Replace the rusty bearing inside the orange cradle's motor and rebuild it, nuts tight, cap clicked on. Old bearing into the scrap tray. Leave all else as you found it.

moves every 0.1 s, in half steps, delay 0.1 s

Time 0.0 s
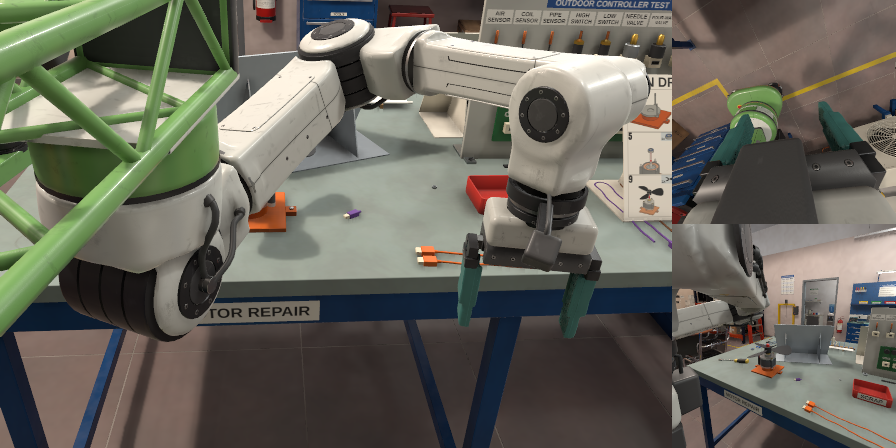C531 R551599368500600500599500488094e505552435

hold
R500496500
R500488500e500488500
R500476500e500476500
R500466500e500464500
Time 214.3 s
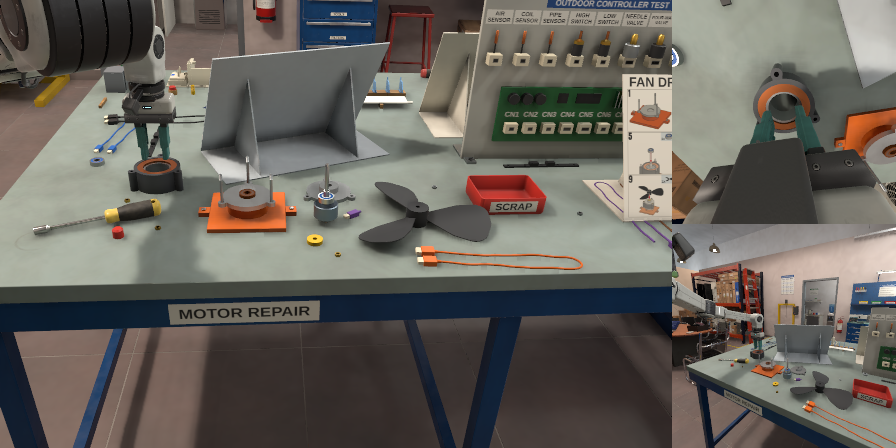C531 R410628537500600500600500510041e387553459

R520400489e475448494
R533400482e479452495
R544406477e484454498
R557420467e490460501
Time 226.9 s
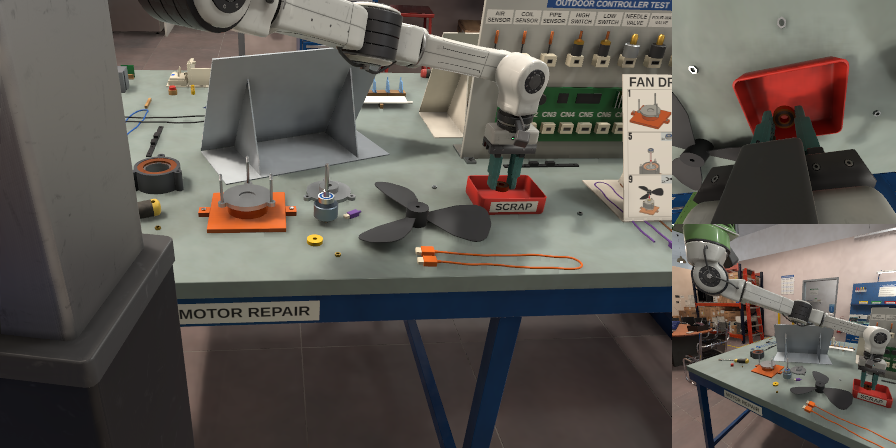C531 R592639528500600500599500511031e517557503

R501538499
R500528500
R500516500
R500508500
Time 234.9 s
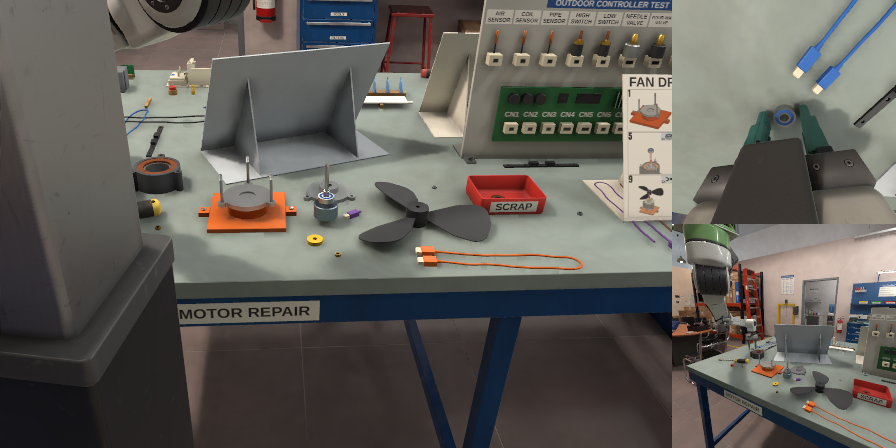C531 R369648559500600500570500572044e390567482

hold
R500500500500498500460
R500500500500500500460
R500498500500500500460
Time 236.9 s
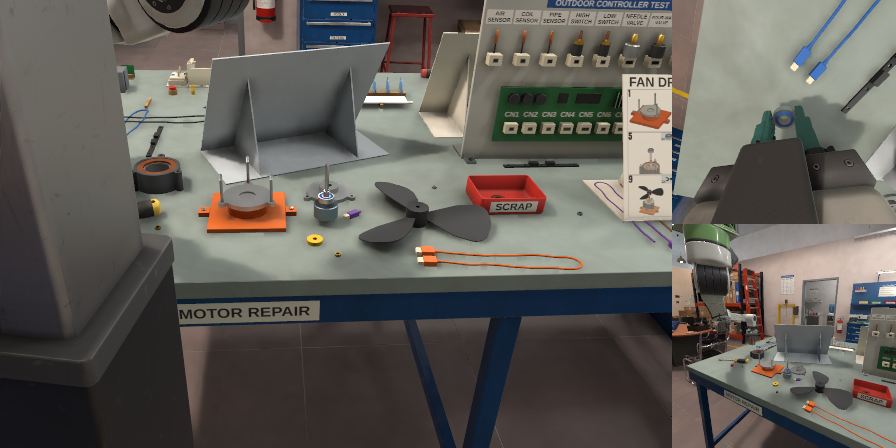C531 R368634559500600500569500572031e385561479

hold
hold
R500498500
hold
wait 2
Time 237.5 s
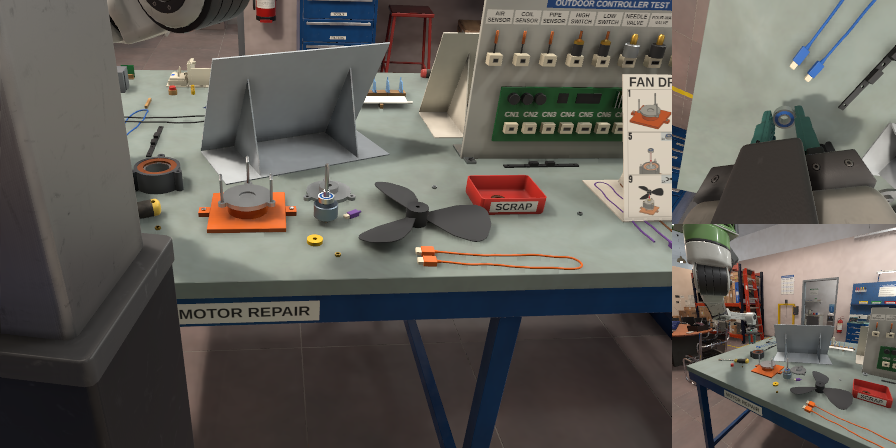C531 R369633560500600500569500572031e385561480

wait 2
B497501500
B489503500
B476506500
B465509500
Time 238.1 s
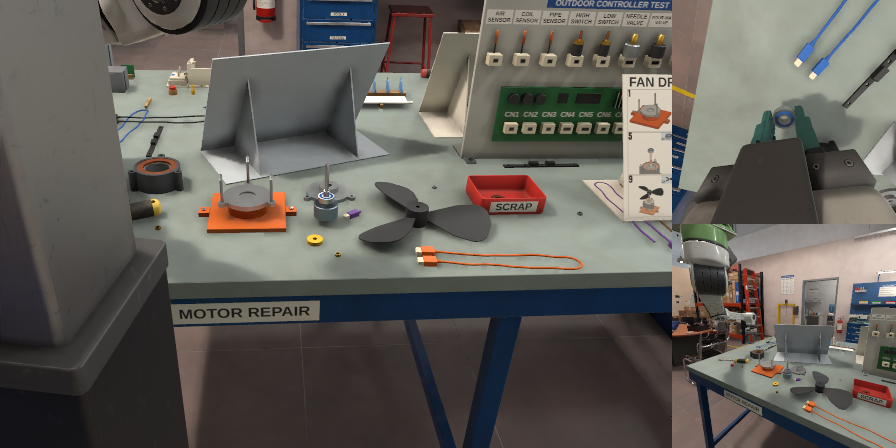C531 R367633555500600499569500572031e383561474

B456512500
B450513500
B446514500
B446514501
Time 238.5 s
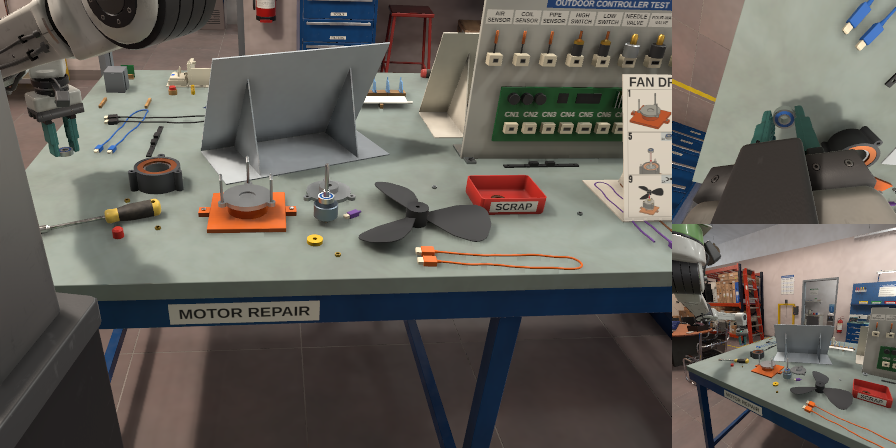C531 R359633534500600500569500572031e375561454

B450513501
B457512500
B466509500
B477506500
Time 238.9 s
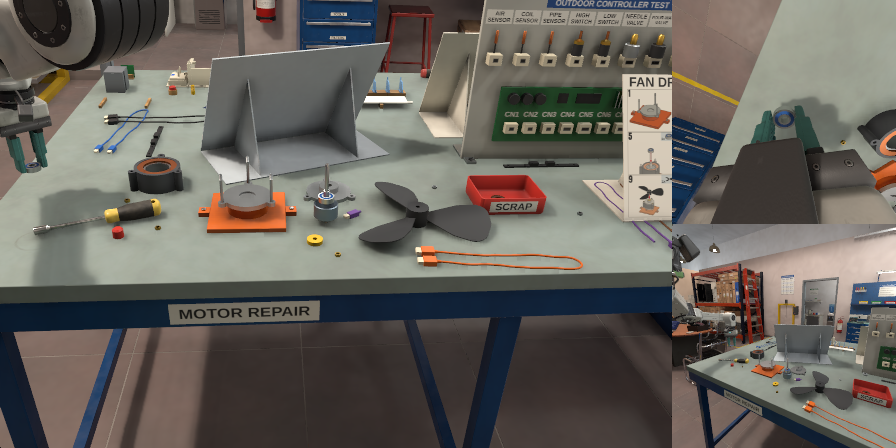C531 R351633516500600500569500572031e368561436

hold
hold
hold
hold
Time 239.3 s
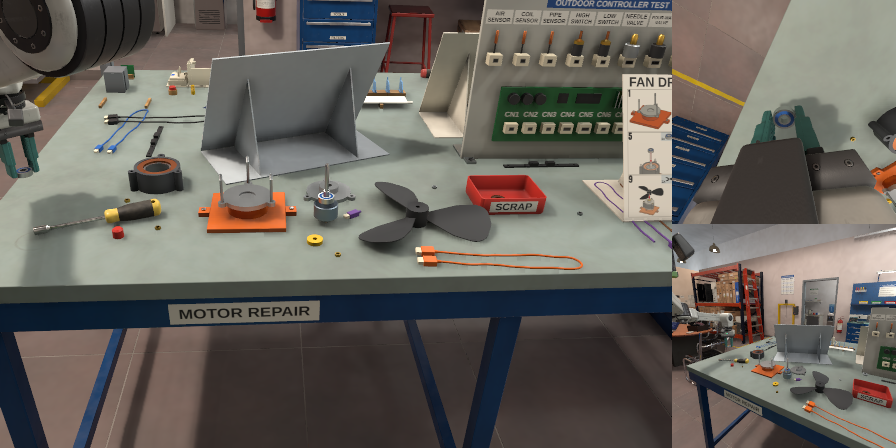C531 R351633514500600500569500572031e367561433

hold
hold
hold
hold
R504486499
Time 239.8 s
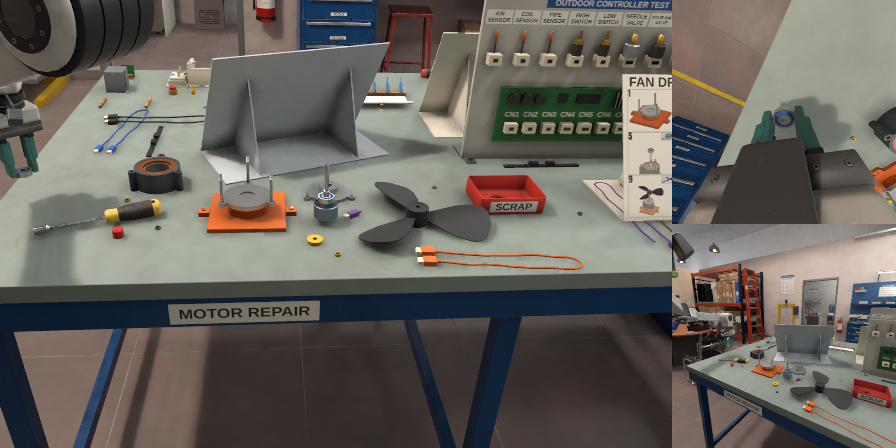C531 R351633513500600500569500572031e367561433

R513472499
R534458498
R558454497
R581454497
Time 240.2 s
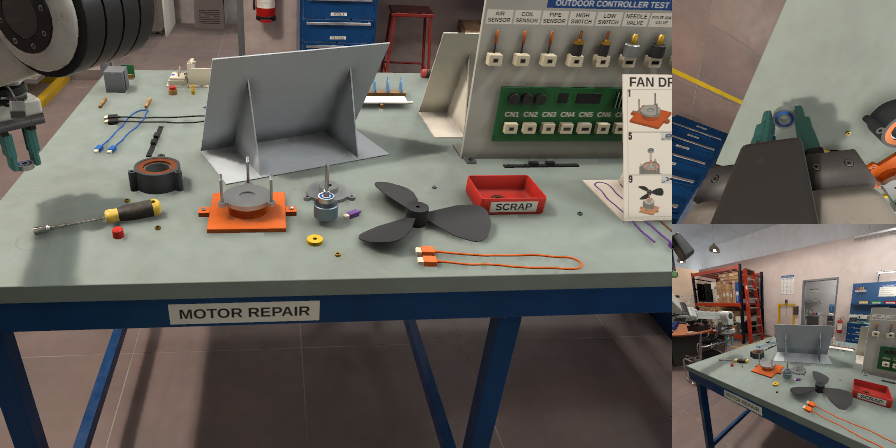C531 R356627513500600500569500572031e365559431

R595460495e494496494
R603466495e500498503
R606470495e505502509
R609476495e510504513
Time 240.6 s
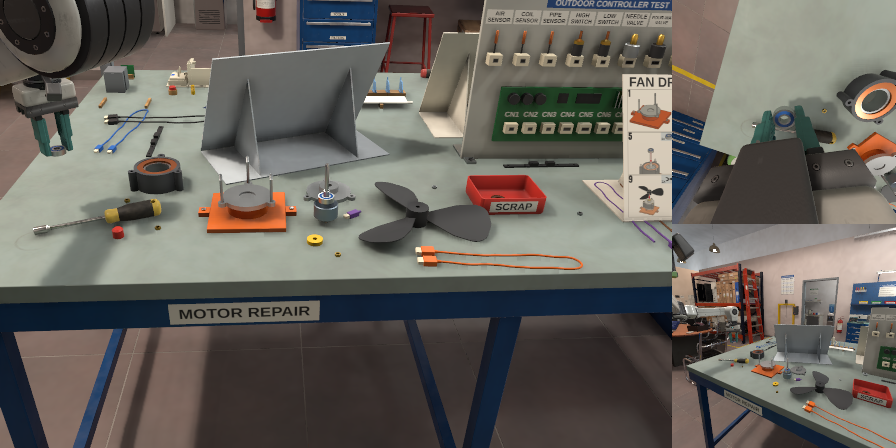C531 R375619512500600500569500572031e365559431

R609480495e514506520
R608484494e518508524
R609488495e522510529
R609492495e526510533
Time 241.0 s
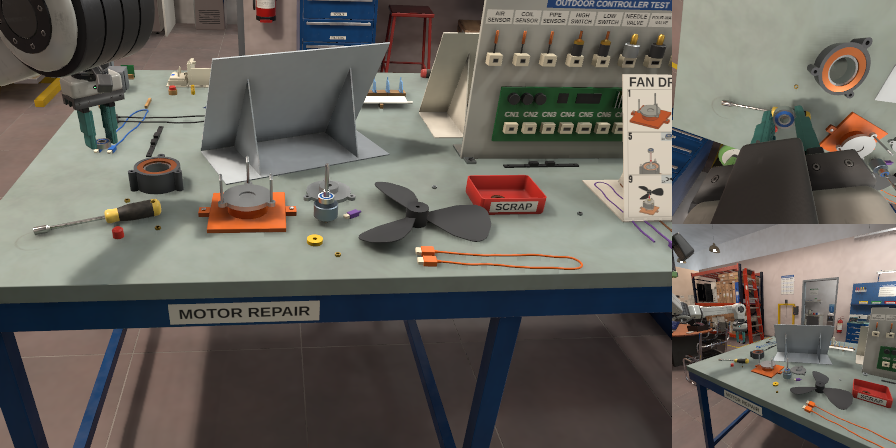C531 R398615511500600500569500572031e368561436

R609494495e530510537
R608496494e533510540
R608500494e537512542
R609504495e544514543
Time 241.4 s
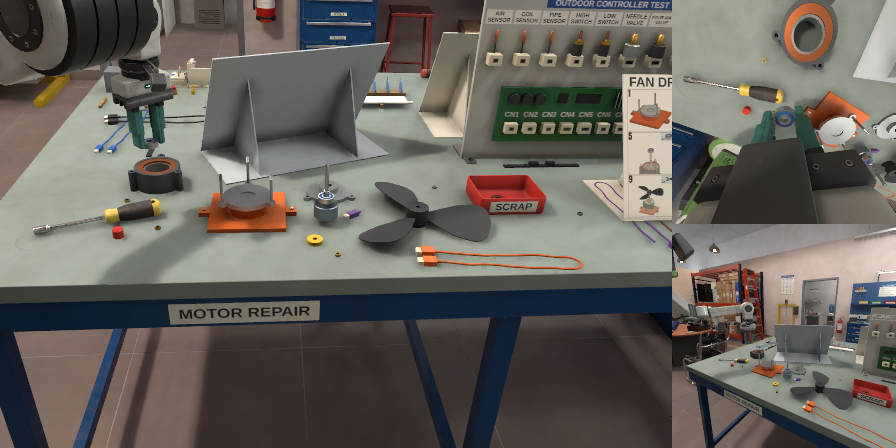C531 R421614510500600500569500572031e375563444

R609508495e549514545
R606516495e553516544
R603522495e556518541
R601534495e559522535
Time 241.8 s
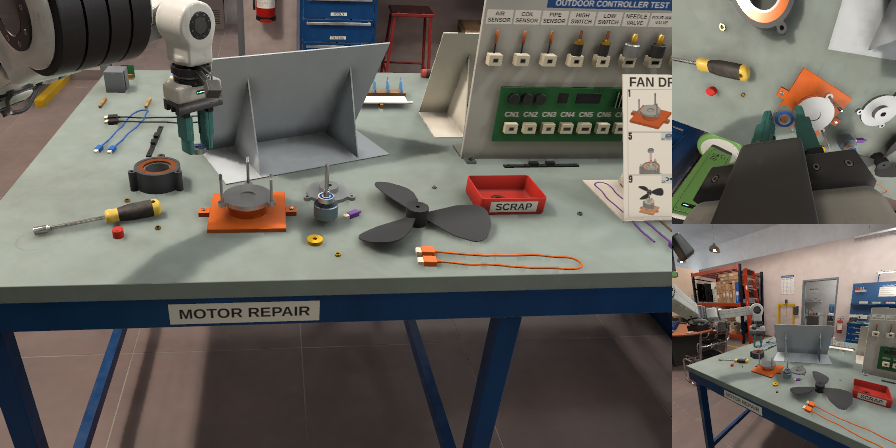C531 R444617509500600500569500572031e386566453

R589546495e557528528
R564556497e545530515
R538560497e530530502
R518552499e516522496
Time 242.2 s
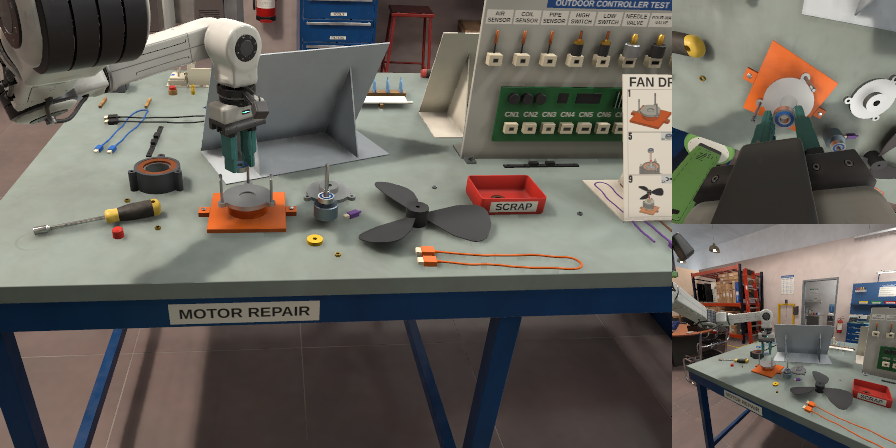C531 R460627509500600499569501572031e396572457

R506540500
R500526500
R499516499
R500508500
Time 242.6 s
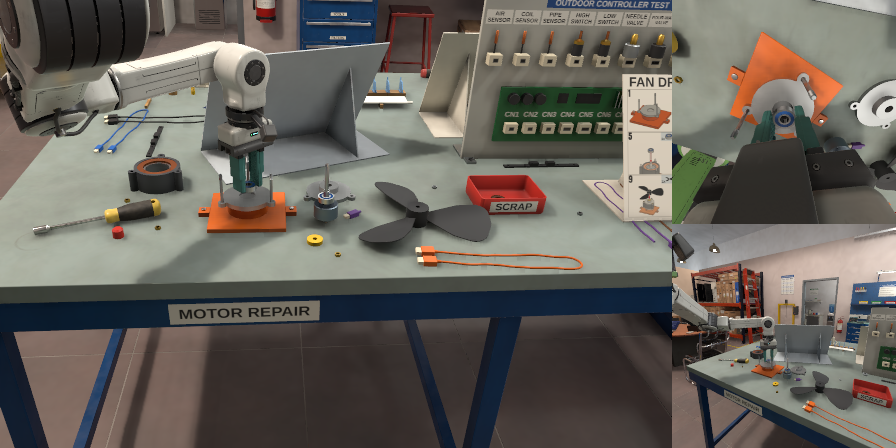C531 R462635508500600500569500572031e398575456

R500502500
hold
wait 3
R499498499
hold
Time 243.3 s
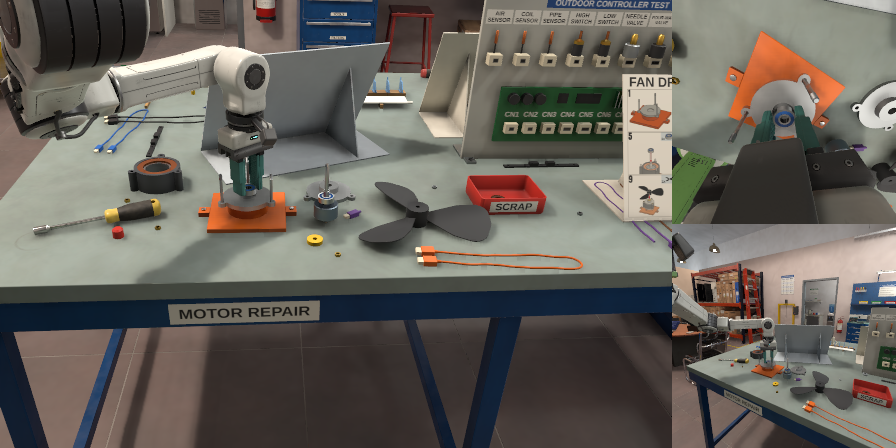C531 R462636508500600500569500572031e398575456

hold
hold
R499500499
R499502499
R500504500
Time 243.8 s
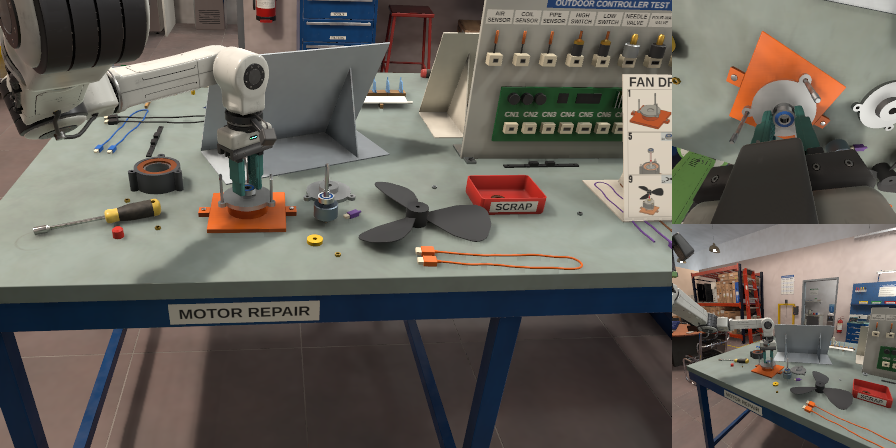C531 R462636508500600500569500572031e397575456

R500506500
R500506500
R500506500
R500508500
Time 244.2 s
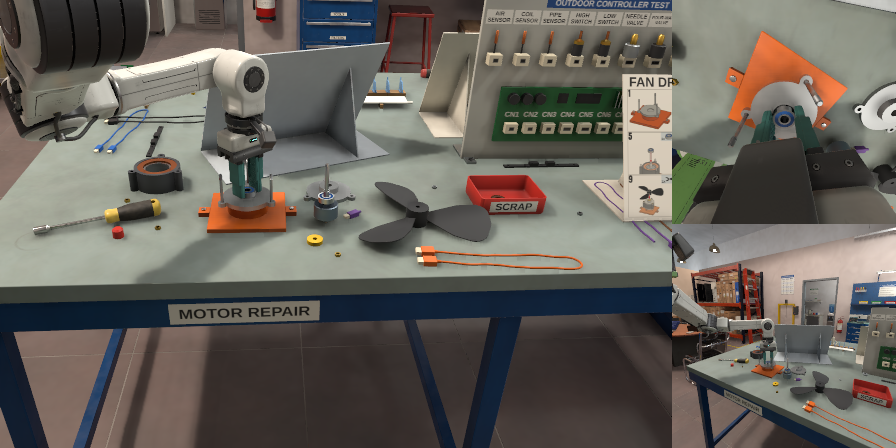C531 R462637508500600500569500572031e398576456

R501508499
R501506499
hold
hold
R500500500
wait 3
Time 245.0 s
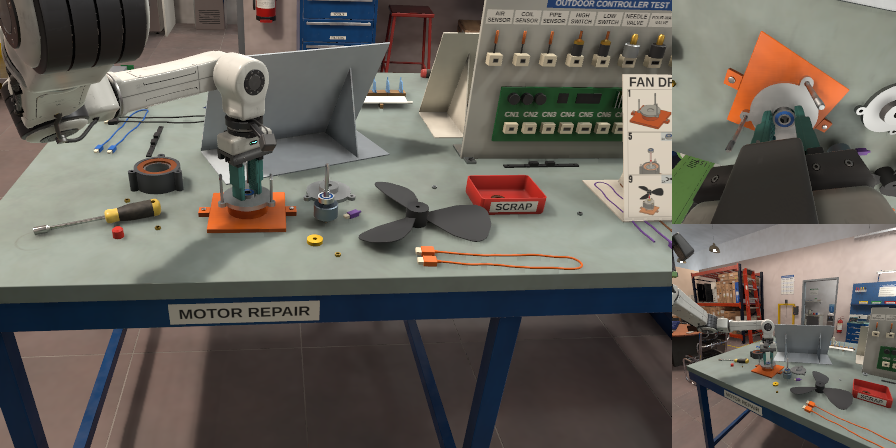C531 R461638508500600500569500572031e398576455

R500500500500500500513
hold
hold
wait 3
R501494499
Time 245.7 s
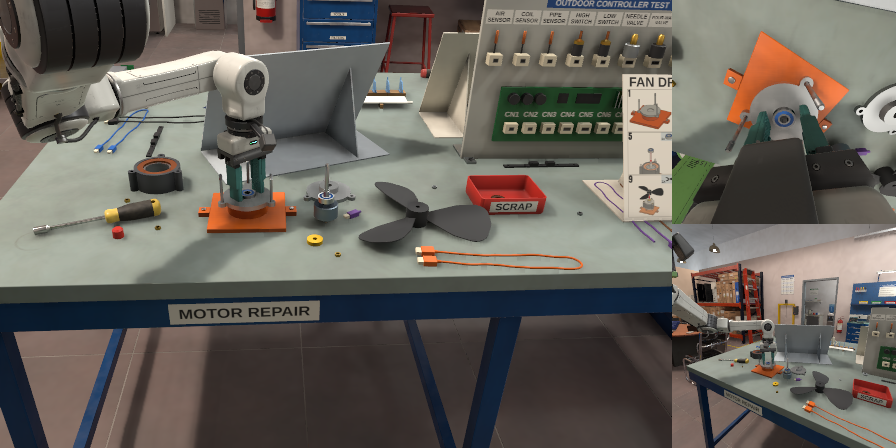C531 R461638508500600500569500572044e398576455

R500478497
R499456499500500500470
R491430503500502500500
R481410510500508500500e478454515
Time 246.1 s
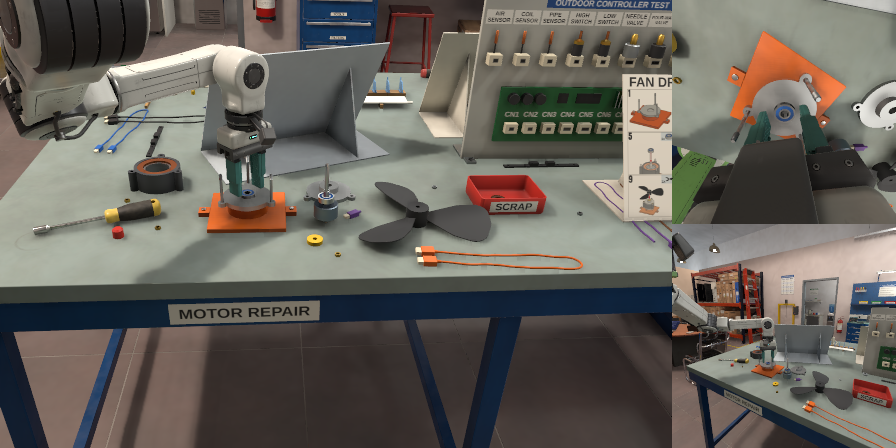C531 R461632508500600500569500572044e396573457

R467402518500514500500e473444515
R453404526500518500500e470442512
R441412534500522500500e469442508
R430424540500526500500e467444504
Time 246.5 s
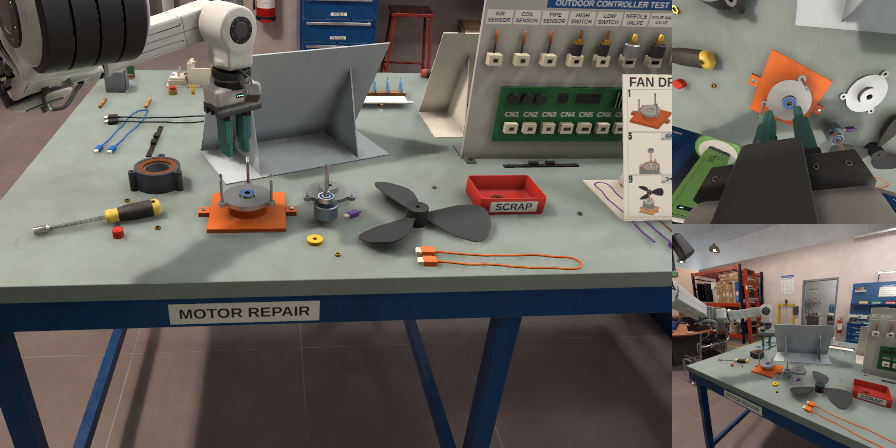C531 R453612513500600500577500564018e390561459

R420436544500532500500e469448499
R413450548500534500500e472454497
R407466550500536500500e476460495
R406488552500536500500e482470495
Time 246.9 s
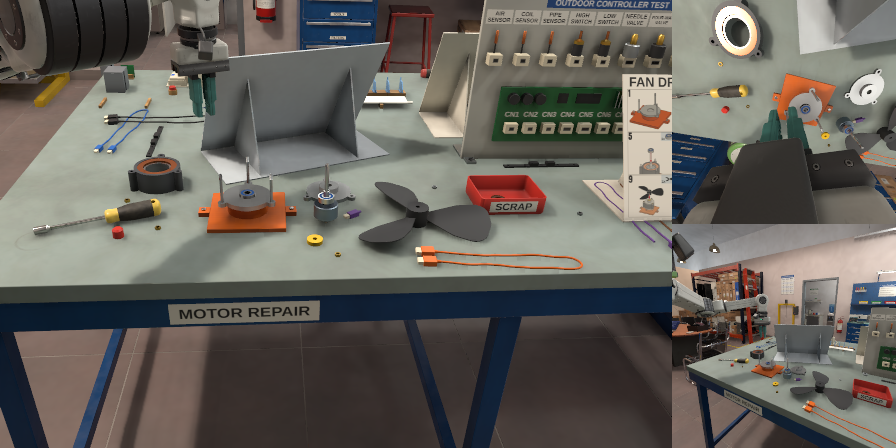C531 R436599522500600500590500545014e384551458

R406514552500536500500
R414542549501534501500
R428570541501530501500
R444588531501524501500
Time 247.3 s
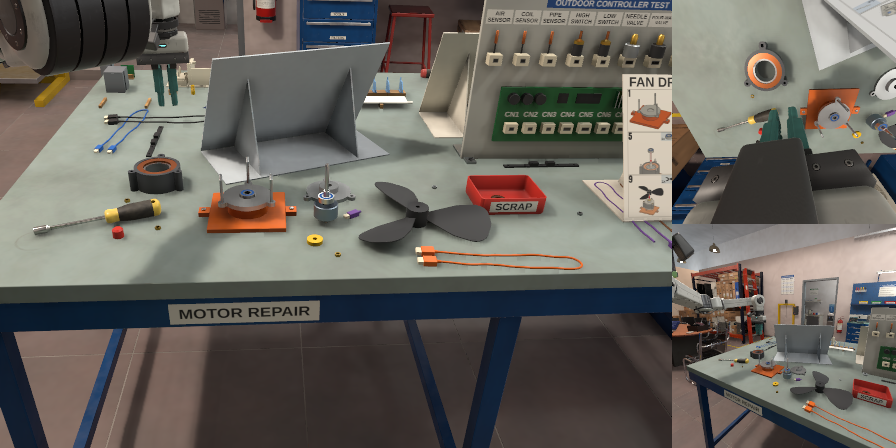C531 R417604533501600500598499521014e383551458

R463600519501516501500
R479600512501510501500e518534502
R490592507
R496572501
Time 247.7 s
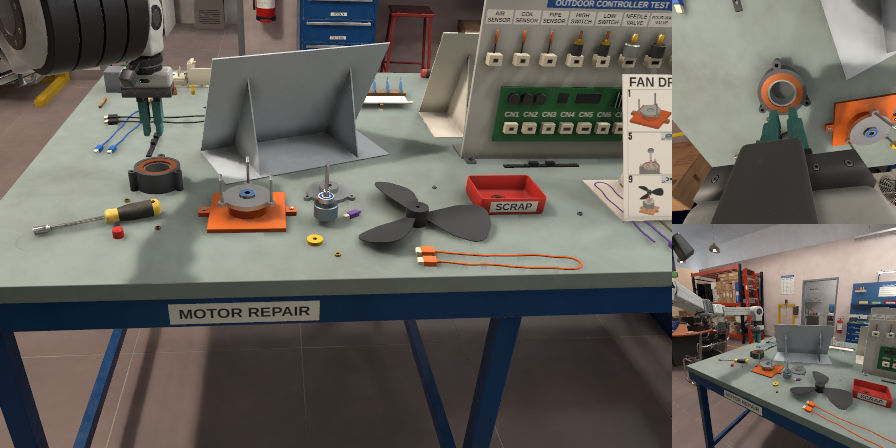C531 R410624537500600500600500510014e387558458

R501550499
R500526500
R501512499
hold
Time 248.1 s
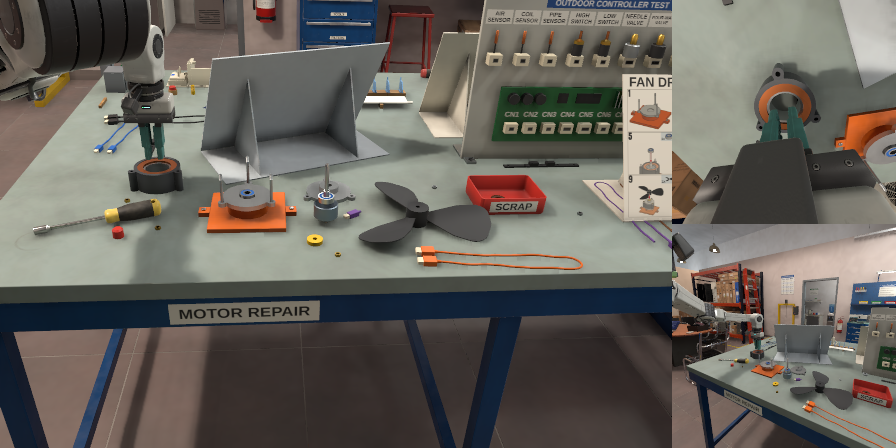C531 R409633537500600500600500510014e389562458

hold
hold
R500510500
R501522501
R503532500
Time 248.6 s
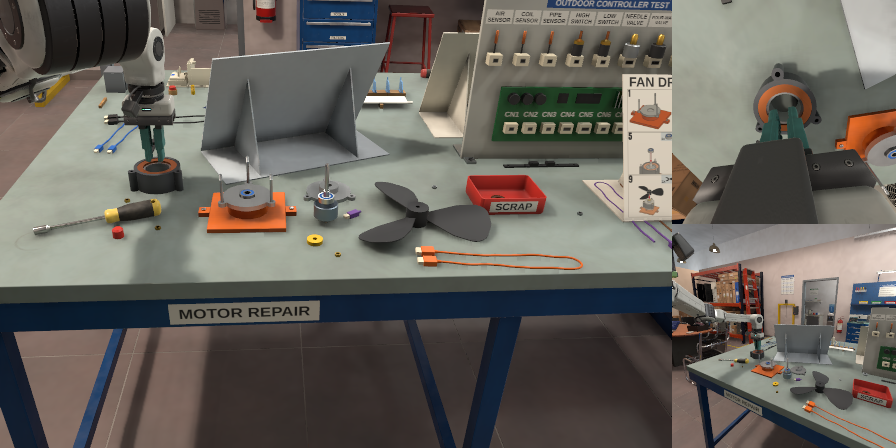C531 R409635537500600500599500510014e390563458

R503532500
R501528499
R500518500500502500511
R500510500
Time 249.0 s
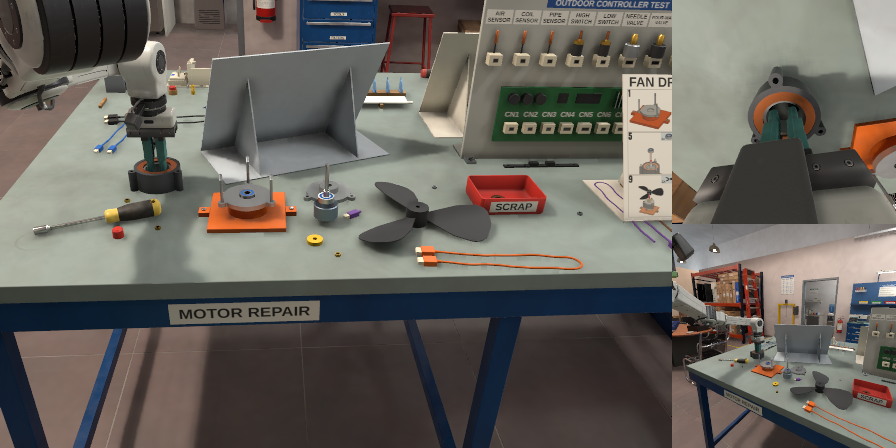C531 R410642537500600500600500510014e392565458

hold
hold
hold
hold
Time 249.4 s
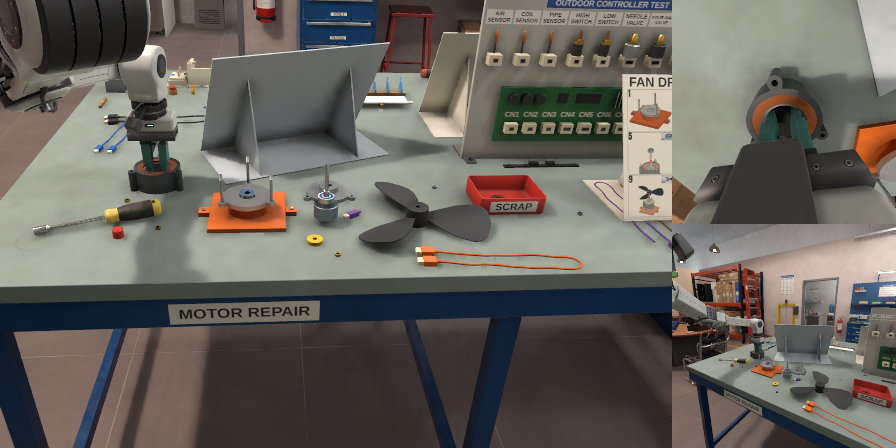C531 R410642537500600500600500509021e392566458

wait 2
R500482500500500500513
R500460500
R503428500
R504406499e470456498
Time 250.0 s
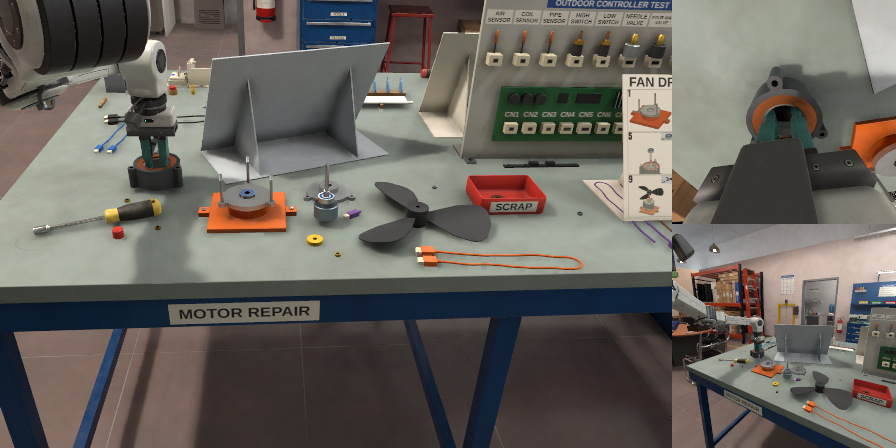C531 R410636537500600500600500509022e390563458

R511394495e469450499
R520390489e472450499
R533392482
R543396478
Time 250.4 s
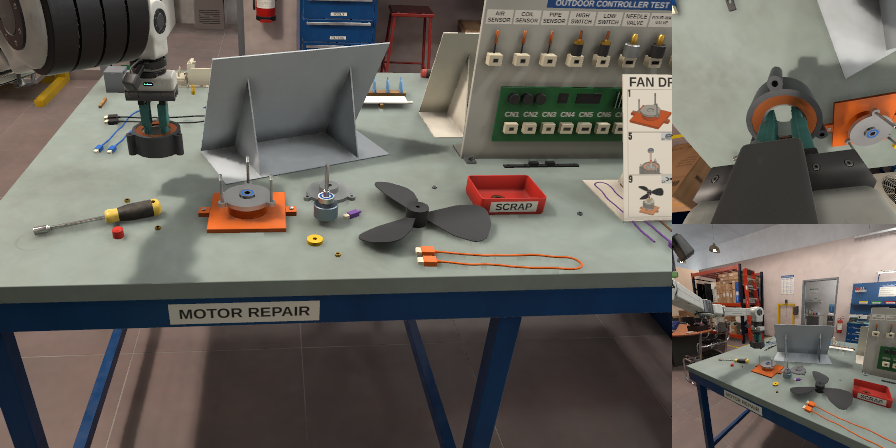C531 R413618535500600500600500509022e385556458

R554406470
R566416465
R577432459
R584446455e507484510
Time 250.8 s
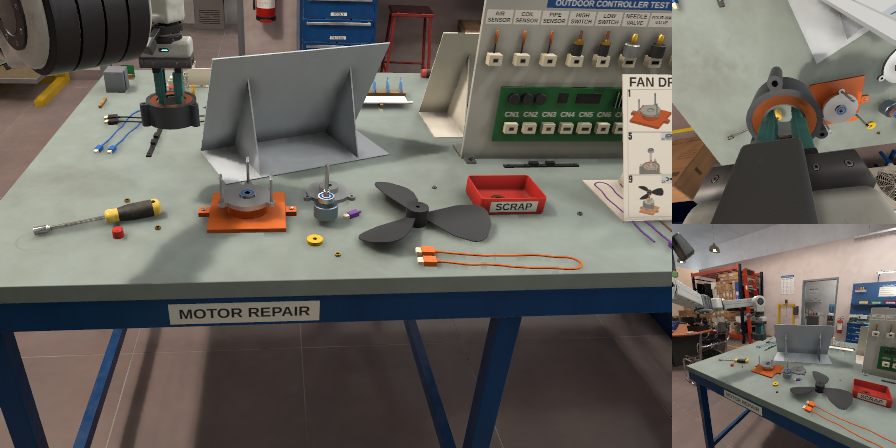C531 R425601529500600500600500509022e383550458

R590466450e512492513
R593482447e519504515
R594504448e527516516
R592520451e532524516
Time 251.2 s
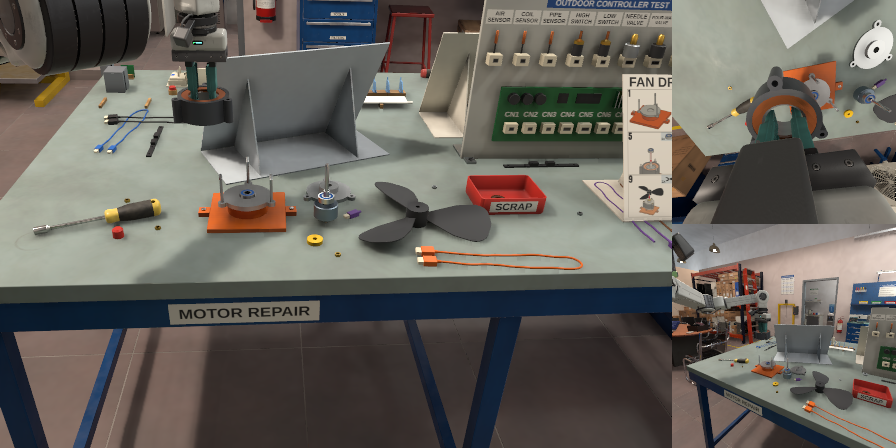C531 R446597517500600500600500509022e387550461

R577540456e529532511
R564552463e528536506
R544556474e520534500
R529552484
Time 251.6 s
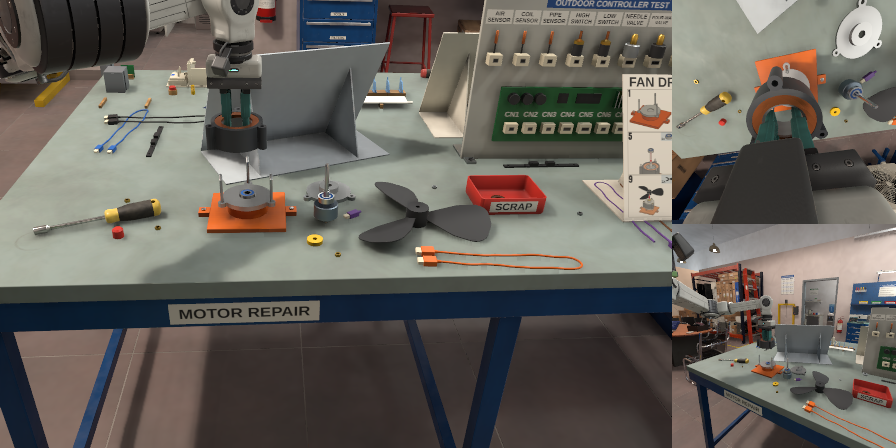C531 R460608509500600500600500509022e393558462

R510538493
R503524497
R501508499
hold
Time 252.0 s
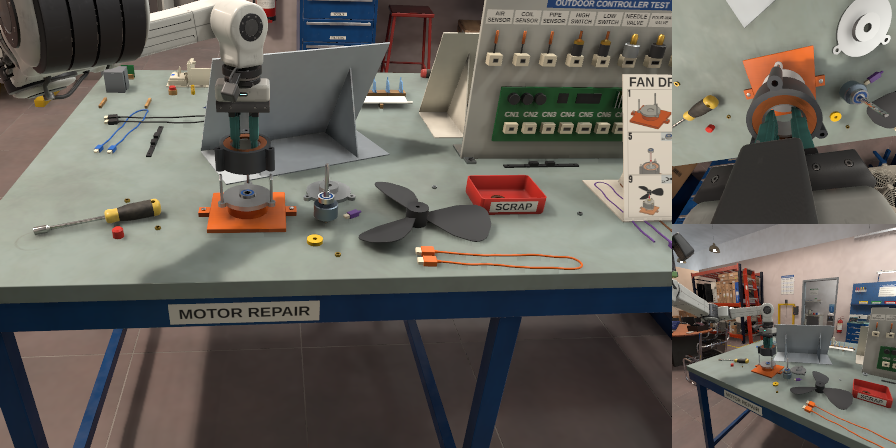C531 R462616508500600500600500509022e394562461

hold
hold
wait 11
R499494499500498500500
R499496496
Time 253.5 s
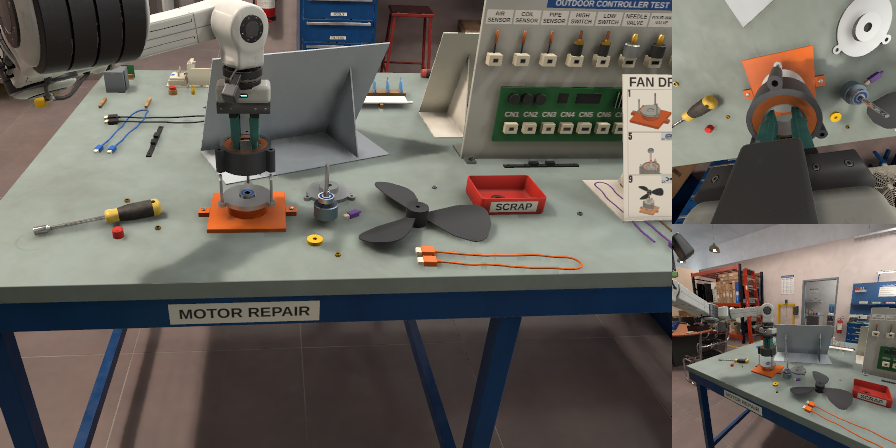C531 R462616508500600500600500510022e394562461

R499500496
R500502497
R500504500
R500504500
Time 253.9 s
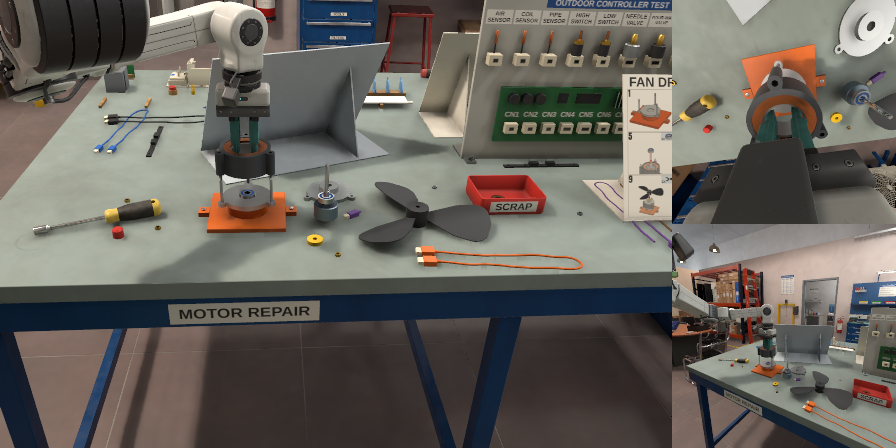C531 R462617508500600500599500510022e394563461

R500506500
R500506500
R500504500
R499502499
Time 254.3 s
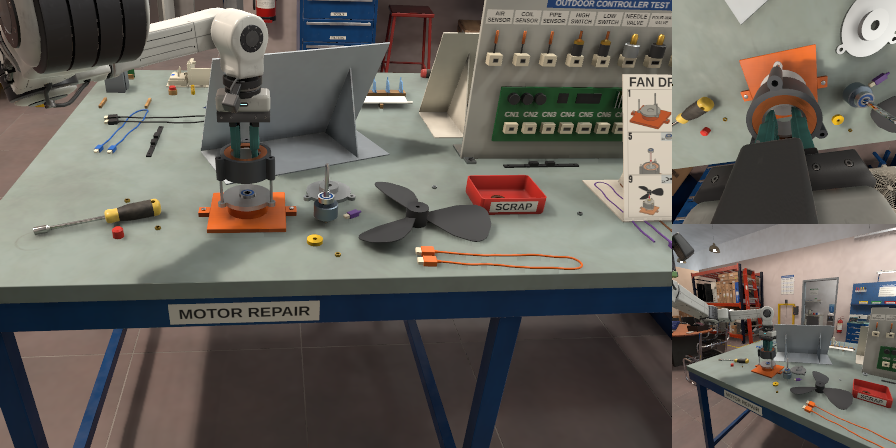C531 R462620508500600500600500510022e394565460

R499504499
R500504500
R500504500
R500504500
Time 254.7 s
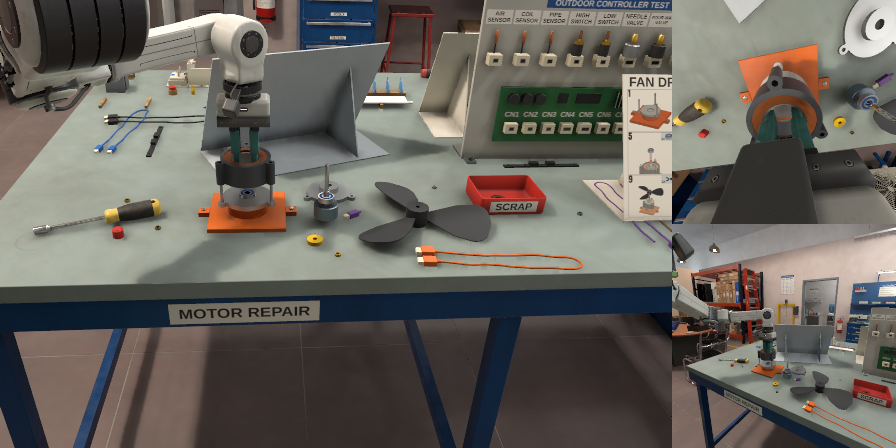C531 R462622508500600500600500510022e394566460

R500504500
R500504500
R500504500
R499504501
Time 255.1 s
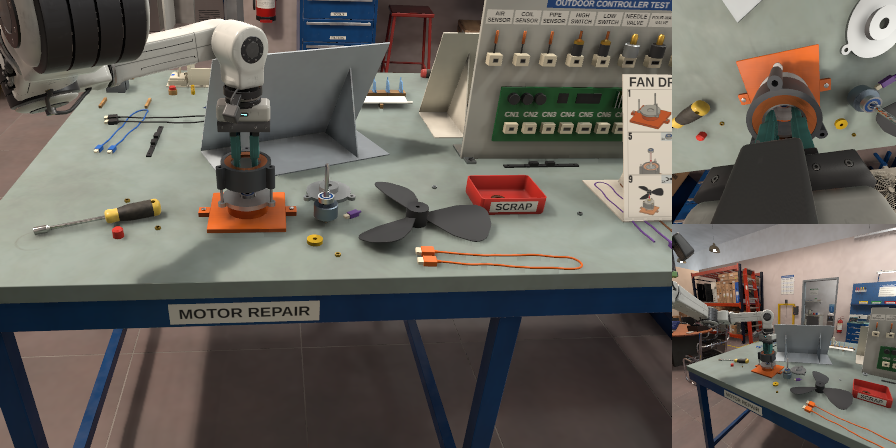C531 R462625508500600500600500510022e395567459

R500504500
R500504500e499496501
R500504500
R500504500
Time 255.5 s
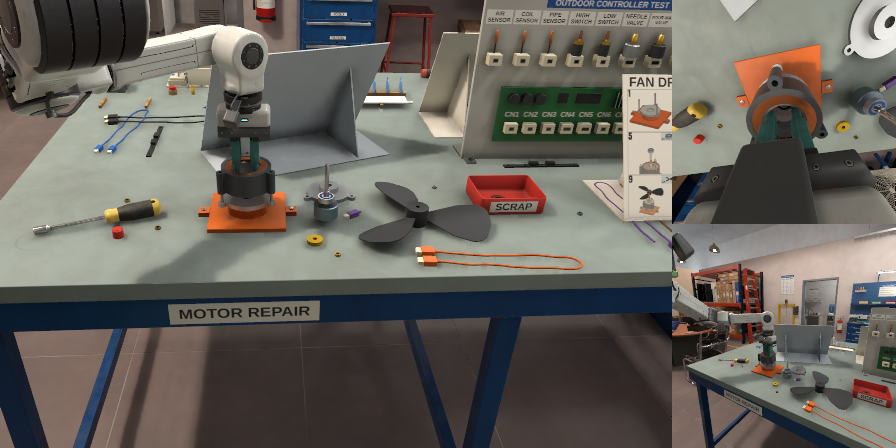C531 R461627508500600500600500510022e395568459

R500504500
R500504500
R500504500
R500506500
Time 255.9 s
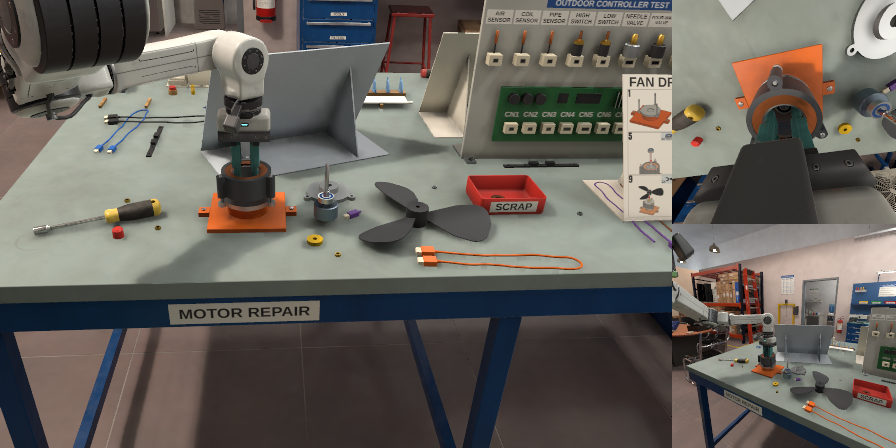C531 R461629508500600499600500510022e395568459

R500504500
R500504500
R500504500
R500504500
